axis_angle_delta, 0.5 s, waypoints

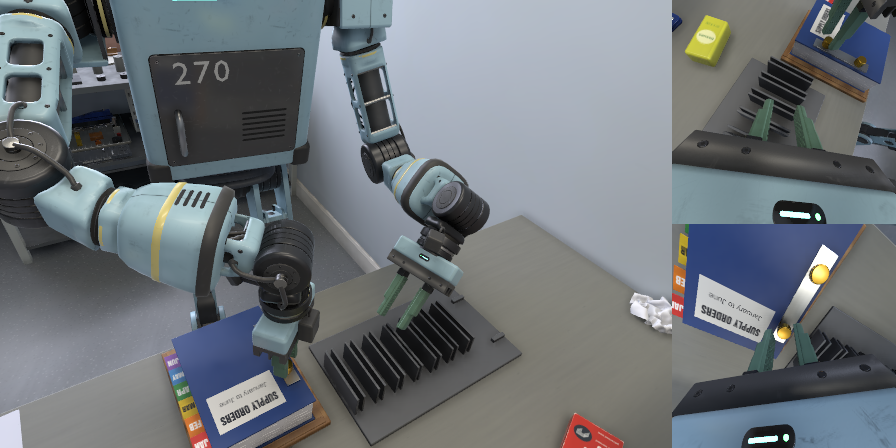R 481 -29 829, 0 0 -100, -76 65 0, 27. L 476 160 848, 29 -65 -71, -92 -40 0, 30. Base. Camera 852 -145 1385, -71 35 -61, 39 92 7

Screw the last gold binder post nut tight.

right position: 0.0 0.1 -1.1; rotation: -0.06 0.05 1.00 1.5; gripper: 0.0
left position: 0.0 0.0 0.0
base: 0.0 0.0 0.0
